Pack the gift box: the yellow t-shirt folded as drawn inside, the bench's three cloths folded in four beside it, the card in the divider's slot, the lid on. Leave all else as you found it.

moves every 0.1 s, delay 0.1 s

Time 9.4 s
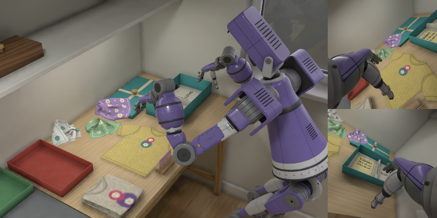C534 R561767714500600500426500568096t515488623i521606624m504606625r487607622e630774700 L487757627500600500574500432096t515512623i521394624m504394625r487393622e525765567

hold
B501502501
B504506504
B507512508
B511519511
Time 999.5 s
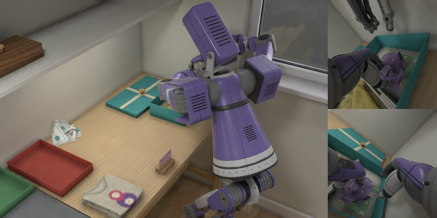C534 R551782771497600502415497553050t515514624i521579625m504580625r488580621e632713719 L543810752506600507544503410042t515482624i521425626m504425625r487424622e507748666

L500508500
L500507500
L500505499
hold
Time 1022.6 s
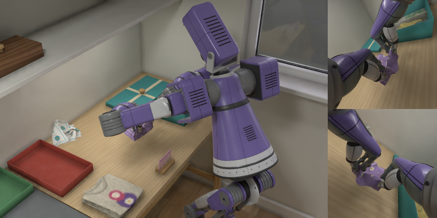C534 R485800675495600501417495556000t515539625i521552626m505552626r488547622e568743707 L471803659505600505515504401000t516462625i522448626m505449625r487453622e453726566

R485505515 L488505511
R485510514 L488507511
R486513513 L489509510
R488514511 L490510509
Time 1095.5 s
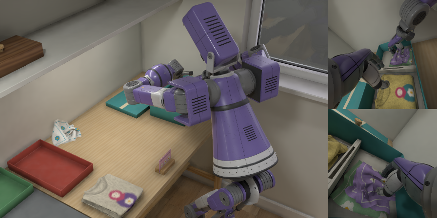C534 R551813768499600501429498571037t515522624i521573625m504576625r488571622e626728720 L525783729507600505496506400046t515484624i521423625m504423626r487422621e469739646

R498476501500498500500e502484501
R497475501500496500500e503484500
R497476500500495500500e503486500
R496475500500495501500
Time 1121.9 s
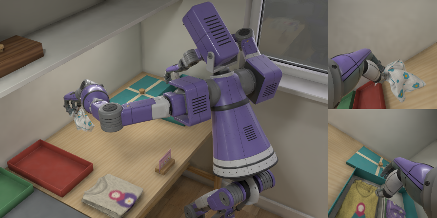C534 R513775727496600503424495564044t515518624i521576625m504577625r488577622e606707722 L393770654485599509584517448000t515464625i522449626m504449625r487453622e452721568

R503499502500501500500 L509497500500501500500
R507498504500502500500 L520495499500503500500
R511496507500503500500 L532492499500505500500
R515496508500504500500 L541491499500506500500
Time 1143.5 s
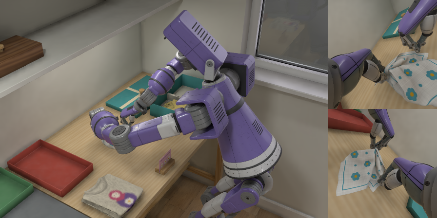C534 R455811673497600500401497516000t512546622i522550626m503551626r488551622e532729714 L423806658498600508527508404000t515464625i522449626m504449625r487453622e462746566

Rt501498500i501501500m499500500
Rt501499500
R499500500500499500500t501496501i501506502m500503501r500504500
R498499499t500483502i502518504m500514502r499514501e497496498
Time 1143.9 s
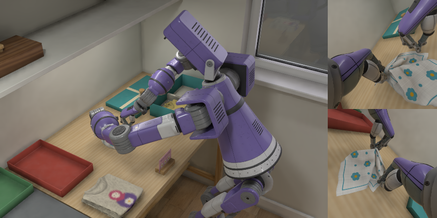C534 R455811673497600500401497516000t512544622i523547625m502552626r488551622e532729714 L423806658498600508527508404000t515464625i522449626m504449625r487453622e462746566

R496498499500499500500t501471502i502530503m499522502r500526501
R494498499500498500500t501473500i501526501m500523499r500519500
R494498498t501484500i499516499m501515499r501509499
R494498498500498500500i498509498m502507498r500506499
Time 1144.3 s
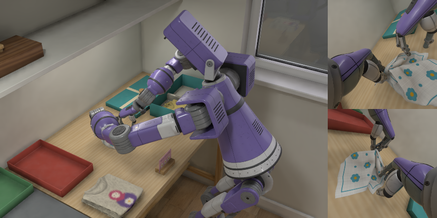C534 R453810673497600500401497514038t513520624i525573629m502572628r487573623e531728713 L423806658498600508527508404000t515464625i522449626m504449625r487453622e462746566

R494499498500498500500t501499500i498502498
R495500498500498500500i498500498m501500499
R495500498t501501500
R496501498500499500500i499499500
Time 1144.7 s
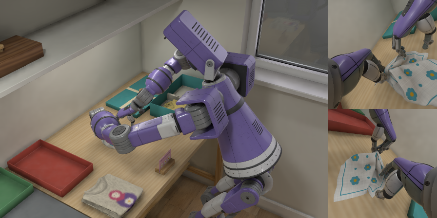C534 R451810672497600500401497511050t514514624i522580626m504579626r487579622e529728712 L423806658498600508527508404000t515464625i522449626m504449625r487453622e462746566

R496503498t501501501i499499500m500499500
R497505498
R497506499
R498506499
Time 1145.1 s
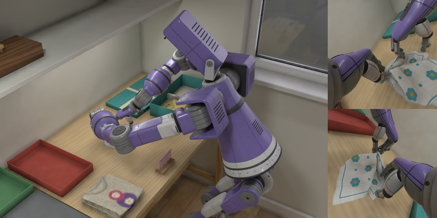C534 R449811671497600500401497511049t515515624i521579626m504578626r487579622e528729711 L423806658498600508527508404000t515464625i522449626m504449625r487453622e462746566

R499505499
R499504499
hold
hold
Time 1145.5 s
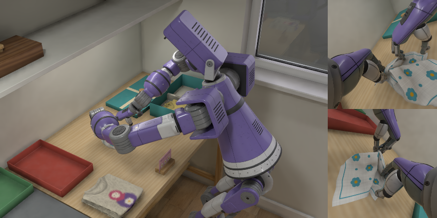C534 R449813671497600500401497511048t515515625i521579626m504578626r487579622e527730710 L423806658498600508527508404000t515464625i522449626m504449625r487453622e462746566

R500500499
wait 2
R500502500
R500503500
R500505500
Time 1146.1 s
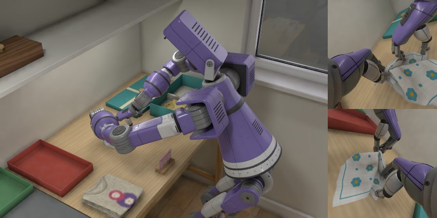C534 R449814671497600500401497511048t515515625i521579626m504578626r487579622e527731710 L423806658498600508527508404000t515464625i522449626m504449625r487453622e462746566

R500506500
R500507500
R500506501
R500505501
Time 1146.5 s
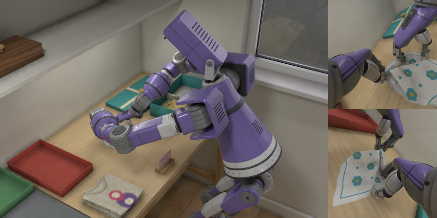C534 R449816670497600500401497511048t515515625i521579626m504578626r487579622e527732709 L423806658498600508527508404000t515464625i522449626m504449625r487453622e462746566

R500503500
hold
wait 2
Rt501505500i500494500m500494500r500494500
R500503501
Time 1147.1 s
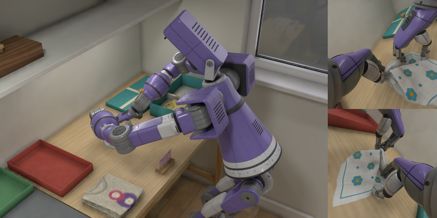C534 R448816670497600500401497511049t514515624i521579626m504578626r487579622e527733709 L423806658498600508527508404000t515464625i522449626m504449625r487453622e462746566

Ri500494500m500494500r500494500
Rt500505500i500494500m500494500r500494500
Ri500494500m500494500r500494500
Rt500505500i500494500m500494500r500494500
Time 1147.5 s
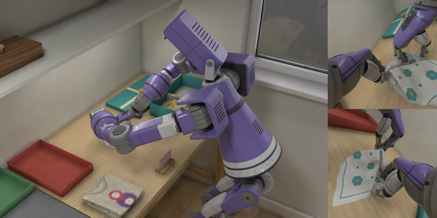C534 R448816670497600500401497511039t515517625i521571626m504571626r487572622e527733709 L423806658498600508527508404000t515464625i522449626m504449625r487453622e462746566

Rt500506500i500494500m500494500r500494500
Ri500494500m500494500r500494500
Rt501506500i500494500m500494500r500494500
Rt501507500i500493500m500494500r500494499
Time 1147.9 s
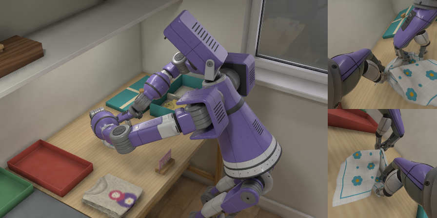C534 R448816670497600500401497511026t514521625i521562626m504562626r487563622e527733709 L423806658498600508527508404000t515464625i522449626m504449625r487453622e462746566

Rt501507500i500493500m500494500r500494499
Rt500507500i500493500m500494500r500494500
Rt500508499i500493499m500494499r500495500
Rt500508500i500493499m500494500r500495500
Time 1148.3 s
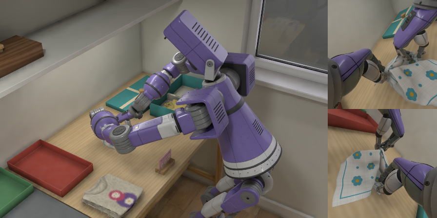C534 R448816670497600500401497511014t515527625i521555626m504555626r487556621e527733709 L423806658498600508527508404000t515464625i522449626m504449625r487453622e462746566

Rt500507500i500494499m500494500r500494500
Rt500506500m500495500r500495500
Rt501508499i500497499r500495500
Rt501509499
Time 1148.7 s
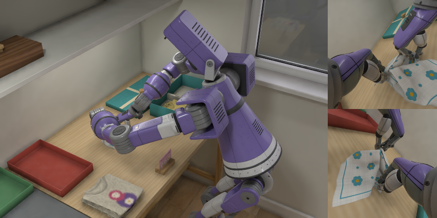C534 R448816670497600500401497511000t514533625i521549625m504548626r487549622e527733709 L423806658498600508527508404000t515464625i522449626m504449625r487453622e462746566

Rt502515496i499493498m501495498
Rt503527490i498486494m501492496
Rt504535483i498480490m501489494
Rt504535483m501490494
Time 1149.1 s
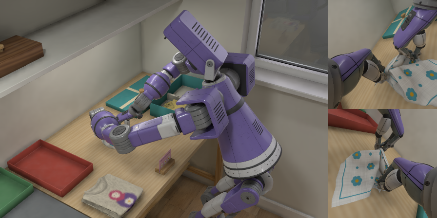C534 R448816671497600500401497511000t515539624i523544623m504547626r487547622e527733709 L423806658498600508527508404000t515464625i522449626m504449625r487453622e462746566

Rt504529485i496487493
hold
Ri498485492
R500503501
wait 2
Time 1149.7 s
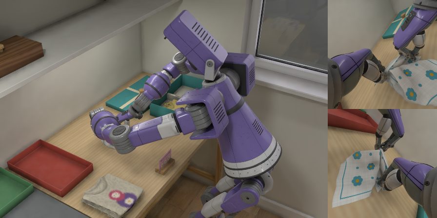C534 R448816670496600500401496511000t512544622i521544623m503548626r487547622e527733709 L423806658498600508527508404000t515464625i522449626m504449625r487453622e462746566

R500503501
hold
hold
R500503501
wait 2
R500503501
R499503501
Re497499498
hold
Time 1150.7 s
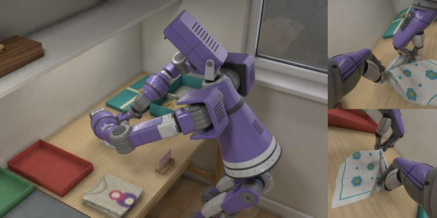C534 R448816671496600500401496511000t512544622i521544623m503548626r487547622e527733708 L423806658498600508527508404000t515464625i522449626m504449625r487453622e462746566

R500503500500500500500
hold
hold
hold
